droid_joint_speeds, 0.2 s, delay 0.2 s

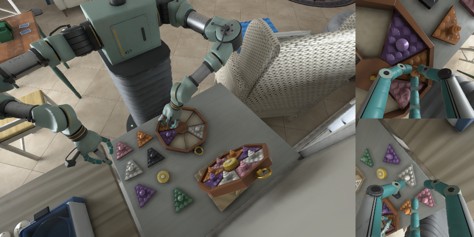R joints 113 73 -124 125 -126 70 21, 452 -352 133, 36 9 -93, -89 -24 -38, 46, tips 0 -31 146, 26 15 146, -27 16 147. L joints 95 14 -121 106 -96 48 -33, 400 -37 36, -12 -33 -94, -23 -91 35, 15, tips 0 15 146, 13 -7 145, -14 -9 146. Torso joints 360. Base. Camera 792 -199 763, -45 26 -85, 55 83 -3

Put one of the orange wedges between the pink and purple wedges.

[-0.19, -0.33, 0.07, 0.29, -0.32, 0.25, 0.92, 0.67, 0.000, 0.000, 0.000, 0.000, 0.000, 0.000, 0.000, 0.000, 0.000, 0.11, 0.03, 0.06, 0.08, 0.07, 0.07, -0.01, 0.98, 0.000, 0.070, 0.035, 0.080, -0.040, 0.040, -0.090, -0.055, 0.055, 0.000, 0.000, 0.000, 0.00]
